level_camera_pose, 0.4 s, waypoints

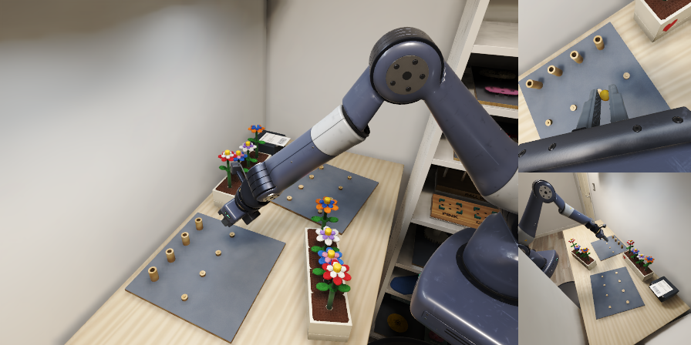R -84 591 632, -42 83 37, 67 1 75, 15. Base. Camera 733, 0 57 82, 100 1 0
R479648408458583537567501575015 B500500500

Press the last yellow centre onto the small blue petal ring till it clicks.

R487637445459582540570500571005
